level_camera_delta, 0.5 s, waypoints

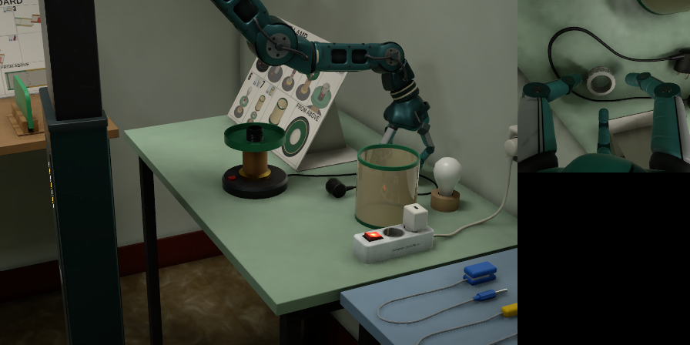R 310 755 1801, -13 99 4, -95 -14 27, 75, tips 0 -46 152, 40 23 153, -40 23 153. Base. Camera 1605, 0 40 92, 100 0 0

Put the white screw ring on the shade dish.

R501515500500500499487t500509500i493496500m507496500 B500500500
